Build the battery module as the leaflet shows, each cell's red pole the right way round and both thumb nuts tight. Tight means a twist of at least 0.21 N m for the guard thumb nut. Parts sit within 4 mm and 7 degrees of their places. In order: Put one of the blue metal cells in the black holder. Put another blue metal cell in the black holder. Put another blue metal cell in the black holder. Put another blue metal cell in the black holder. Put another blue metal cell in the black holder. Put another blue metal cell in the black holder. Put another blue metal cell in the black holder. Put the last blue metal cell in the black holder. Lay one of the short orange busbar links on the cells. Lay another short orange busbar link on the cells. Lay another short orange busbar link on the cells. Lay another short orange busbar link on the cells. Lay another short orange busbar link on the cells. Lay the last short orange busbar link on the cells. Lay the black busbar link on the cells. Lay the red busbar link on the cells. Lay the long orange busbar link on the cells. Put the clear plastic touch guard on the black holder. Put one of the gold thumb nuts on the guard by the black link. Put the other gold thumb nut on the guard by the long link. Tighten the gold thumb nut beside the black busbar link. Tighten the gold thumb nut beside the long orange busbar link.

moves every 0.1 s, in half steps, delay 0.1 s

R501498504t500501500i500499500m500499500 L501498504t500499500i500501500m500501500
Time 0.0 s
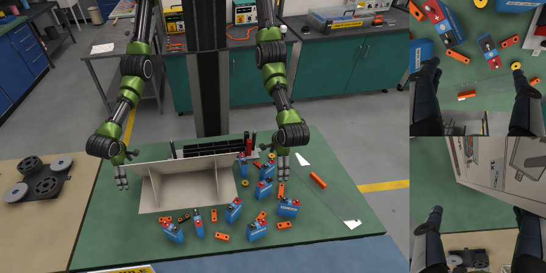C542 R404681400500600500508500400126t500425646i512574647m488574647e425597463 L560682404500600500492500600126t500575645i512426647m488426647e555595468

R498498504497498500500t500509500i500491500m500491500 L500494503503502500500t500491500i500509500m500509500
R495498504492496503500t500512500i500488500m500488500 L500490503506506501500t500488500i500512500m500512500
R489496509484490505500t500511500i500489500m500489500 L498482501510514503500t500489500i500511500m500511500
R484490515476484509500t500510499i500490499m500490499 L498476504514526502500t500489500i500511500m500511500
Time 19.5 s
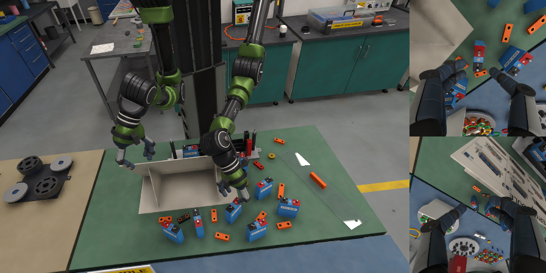C542 R438631372500600500570500572041t500471645i512529646m488529646e456623456 L512677363500600500574500433041t500529645i512472647m488472647e531603454

hold
hold
hold
hold
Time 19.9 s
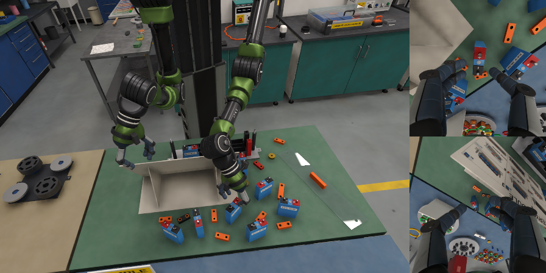C542 R438631372500600500570500572041t500471645i512529646m488529646e456623456 L512679364500600500574500433041t500529645i512472647m488472647e531603454

R501498502 L500498503
hold
L500500503
L501506502
L503516500
L504532502
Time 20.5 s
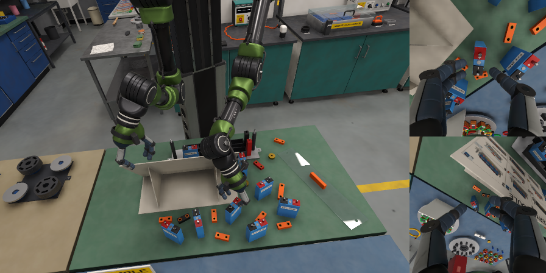C542 R438631372500600500570500572041t500471645i512529646m488529646e456623456 L512680363500600500574500433041t500529645i512472647m488472647e531602453

L504544502t500497501i500504500m500505500
L504550502t500496501i500505500
L503546500t500496500i500505500m500505500
L501536502t500495500i500505500m500505500
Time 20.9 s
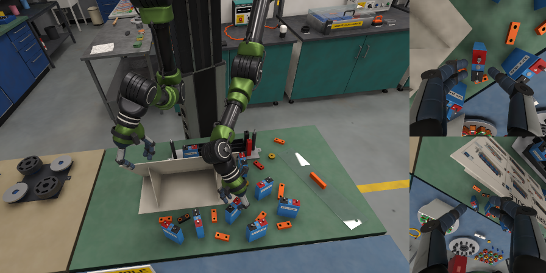C542 R438631372500600500570500572041t500471645i512529646m488529646e456623456 L512687363500600500574500433033t500526646i512476647m488476647e530600450

L500524503t500494500i500505500m500505500
Li500505500m500505500
L501504504t500495500i500505500m500505500
Lt500499500i500501500m500501500
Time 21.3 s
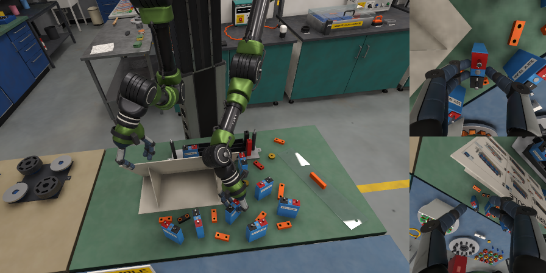C542 R438631372500600500570500572041t500471645i512529646m488529646e456623456 L512690363500600500574500433023t500521646i512481647m488481647e529598448

Lt500488496i500509497m500509497
Lt500477489i500517493m500517493
Lt500470484i500523490m500524490
Lm500523490
Li500524490m500524490
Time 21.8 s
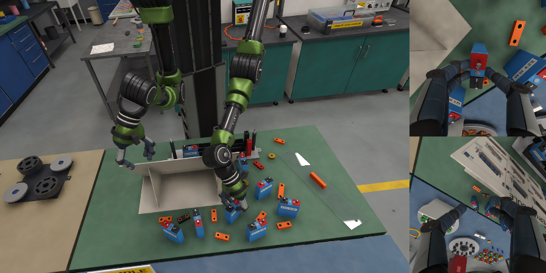C542 R438631371500600500570500572041t500471645i512529646m488529646e456623456 L512690363500600500574500433020t500518644i512481646m488481646e529598448

Lt500473486
L502496503
hold
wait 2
L502488503
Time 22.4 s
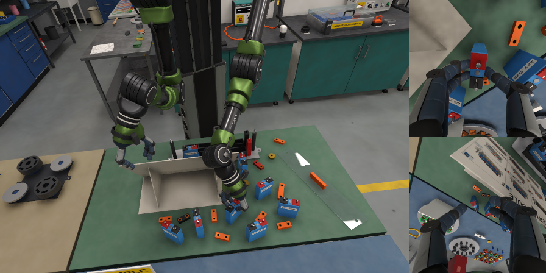C542 R438631372500600500570500572041t500471645i512529646m488529646e456623456 L513690363500600500574500433020t500518644i512481646m488481646e529598448

L502474503500502500500
L504444505500506500500
L509414508500510500500
L517382515500516500500
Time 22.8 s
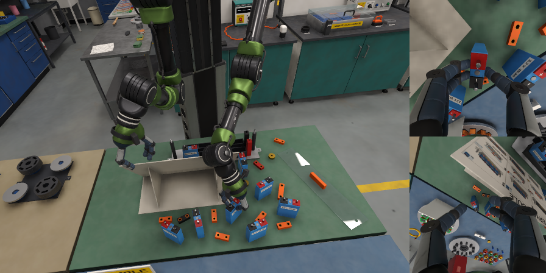C542 R438631371500600500570500572041t500471645i512529646m488529646e456623456 L513686363500600500573500431020t500518644i512481646m488481646e531602452

L527364522500522500500
L537356532500524500500
L548356541500526500500
L558362554500526500500
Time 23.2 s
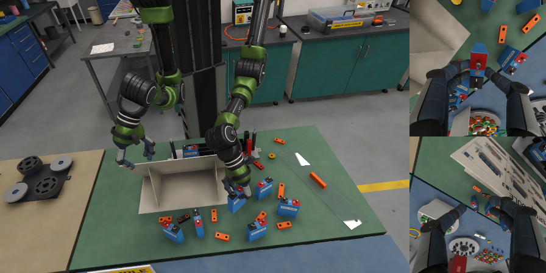C542 R438631372500600500570500572041t500471645i512529646m488529646e456623456 L517667366500600500565500424020t500518644i512481646m488481646e536609462

L566370565500526500500
L571382581500526500500
L574394594500524500500
L571410610500524500500
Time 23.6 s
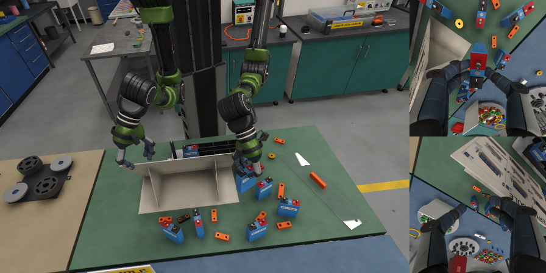C542 R438631371500600500570500572041t500471645i512529646m488529646e456623456 L526647375500600499554500416020t500518644i512481646m488481646e542615472

L565424622502524499500
L552442635502526499500
L540458644502526499500
L522478651502526499500
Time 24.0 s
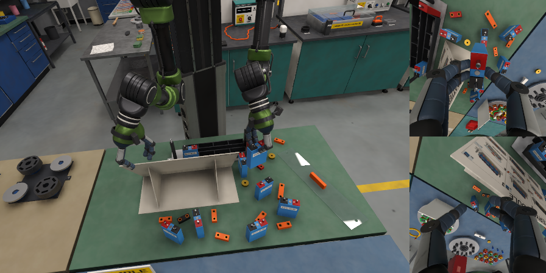C542 R438631372500600500570500572041t500471645i512529646m488529646e456623456 L536636393500600499543499410020t500518644i512481646m488481646e548620487

L506494653502526499500
L487514652500526500500
L471532647500526500500
L458550637501524502500
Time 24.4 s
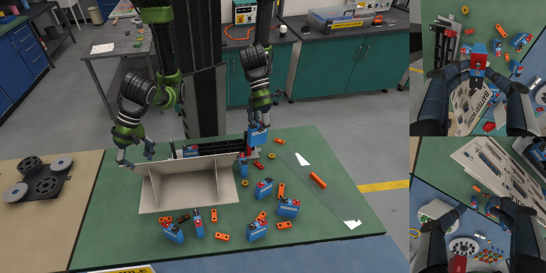C542 R438631372500600500570500572041t500471645i512529646m488529646e456623456 L537636416500600499530499405020t500518644i512481646m488481646e554623508

L449566626503524500500
L446584609503524500500
L449596591500524500500
L459596568500520500500t500474487i500525489m500525489
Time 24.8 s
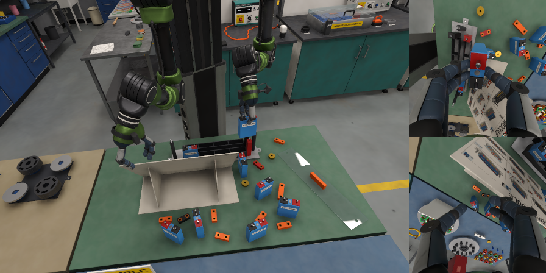C542 R438631372500600500570500572041t500471645i512529646m488529646e456623456 L529646435501600500518500402020t500518644i512481646m488481646e563620526

L472588545501516502500
L483564526
L490540513
L495518507
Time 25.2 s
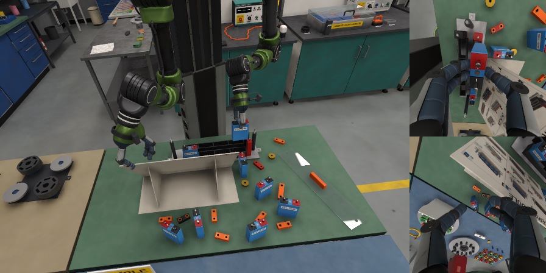C542 R438631372500600500570500572041t500471645i512529646m488529646e456623456 L525659441500600500510500400020t500518644i512481646m488481646e568618531

hold
hold
hold
hold
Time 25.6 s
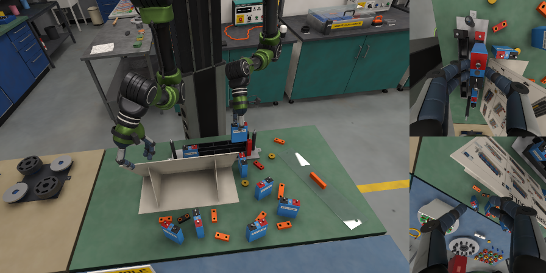C542 R438631372500600500570500572041t500471645i512529646m488529646e456623456 L524661442500600500509500400020t500518644i512481646m488481646e569618531

hold
L500498500
L498500501
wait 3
L498500501
L497506500502500499500
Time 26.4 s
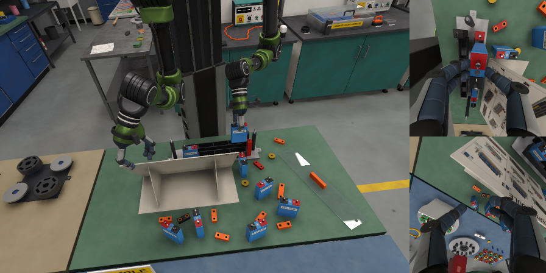C542 R438631372500600500570500572041t500471645i512529646m488529646e456623456 L524661442500600500509500400020t500518644i512481646m488481646e569618531

L497518500503500500500
L494532499504500499500
L497548500
L497556500
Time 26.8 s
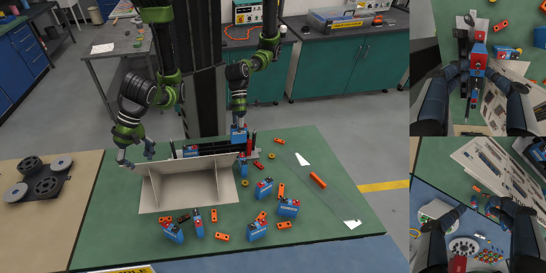C542 R438631372500600500570500572041t500471645i512529646m488529646e456623456 L524665441500600502509502400020t500518644i512481646m488481646e568619530

L498556501
L500548503
L500534503
L500520503
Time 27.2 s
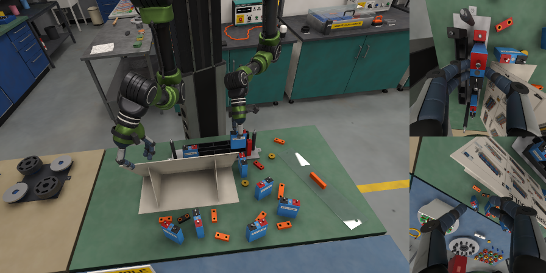C542 R438631372500600500570500572041t500471645i512529646m488529646e456623456 L524673441501600503509502400020t500518644i512481646m488481646e568619530

L500510503
hold
hold
hold
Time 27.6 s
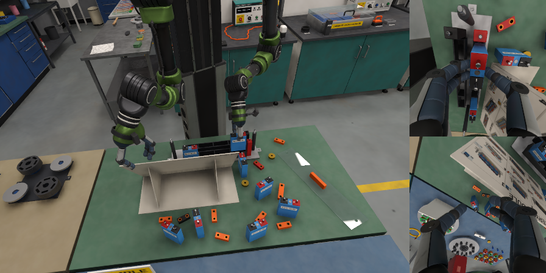C542 R438631372500600500570500572041t500471645i512529646m488529646e456623456 L524675441500600502509502400020t500518644i512481646m488481646e568619530

hold
L500502503501500502500
L501506502t500474488m500525488
L501510502
L501512502
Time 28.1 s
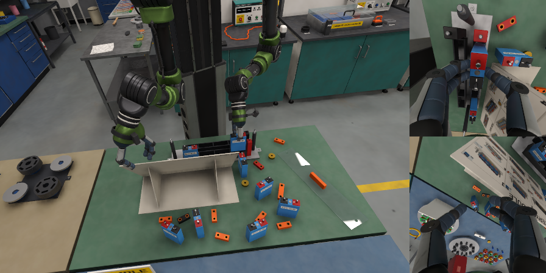C542 R438631372500600500570500572041t500471645i512529646m488529646e456623456 L524676441500600503509503400020t500518644i512482646m488482646e568619530

L500512503
L500512503
hold
hold
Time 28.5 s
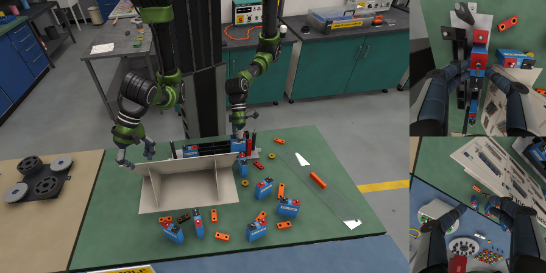C542 R438631372500600500570500572041t500471645i512529646m488529646e456623456 L524679441500600503509503400020t500518645i512482646m488482646e568619530

hold
hold
R514504499500496500500 L500504503
R531512494500488500500 L500512503
R562524485500478500500 L500526503
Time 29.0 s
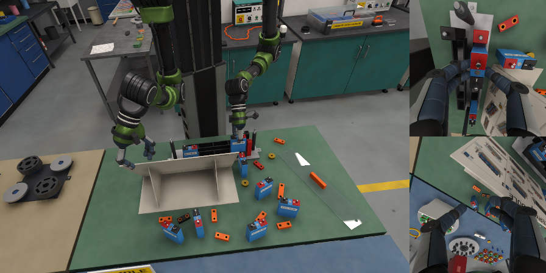C542 R439631371500600500569500572041t500471645i512529646m488529646e456623456 L524679441500600503509503400020t500518645i512482646m488482646e568619530

R588534476500468500500 L498534501
R612542471500462500500 L500536500
R625548468499456498500 L500534500
R632552465499454498500 L500524500
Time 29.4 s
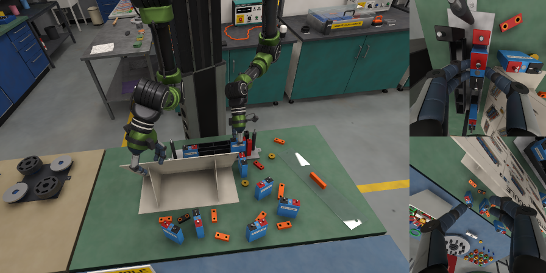C542 R452636368499600501557500582041t500471645i512529646m488529646e456623456 L524684441500600503509503400020t500518645i512482646m488482646e568619530

R635554465499454498500 L498518501t500480492i500519492m500519492
R635554465499454498500 L500508503t500493498i500507498m500507498
R635554465499452498500 L500502503t500501500i500499500m500499500
R635554465499452498500 L500498503t500502500i500498500m500498500
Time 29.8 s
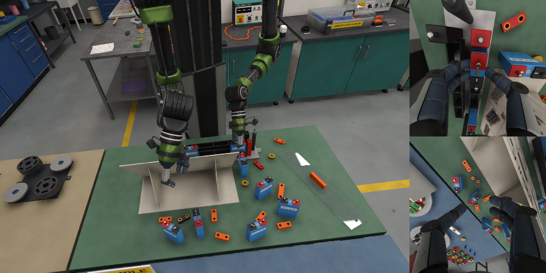C542 R472644362499600500535500594041t500471645i512529646m488529646e456623453 L524687441500600503509503400021t500519645i512481647m488481646e567619530

R634556464500452497500 L500496503t500503500i500497500m500497500
R634556464500452497500 L498490501t500504500i500496500m500496500
R634556464500452497500 L501480502500498500500t500506500i500494500m500495500
R635558465498452497500 L505458503500494500500
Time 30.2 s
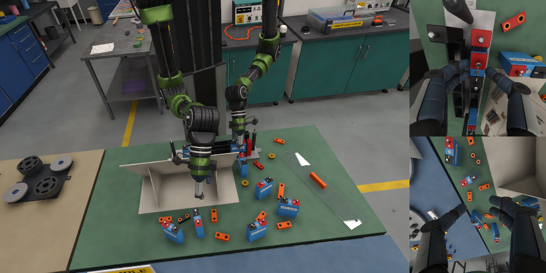C542 R492653356499600501511499599041t500471645i512529646m488529646e460622447 L524686441500600503509503400029t500523645i512477647m488477647e568619530

R632558465498452497500 L515436506500488500500i500497500m500497500
R632560465498454497500 L534416514499478498500
R630562464499454498500 L554406521499468498500
R619568467499456498500 L576406529500458497500
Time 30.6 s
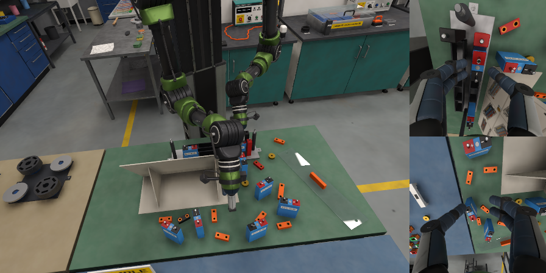C542 R513663350499600500486500599041t500471645i512529646m488529646e466621439 L526677442500600503516503401037t500527645i512473647m488474647e569618533

R607572472499460498500 L593412534500454497500
R581570480499468498500 L606422539500450497500
R554564485499478498500 L613428541500448497500
R528548493 L617434543499448498500
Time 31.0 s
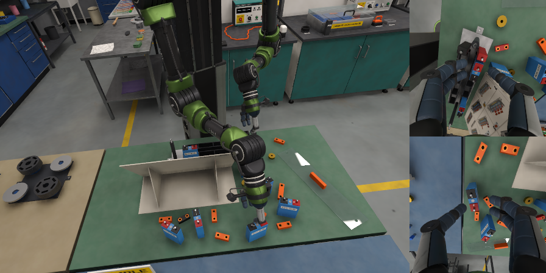C542 R529673346499600500466499594041t500471645i512529646m488529646e473618432 L541664447500600502539502408037t500527645i512473647m488473647e567615542

R512530496 L619438544499448498500
R503516500 L620442543500448497500
R500506500499498498500 L620446543502448499500
L620450540504450499500
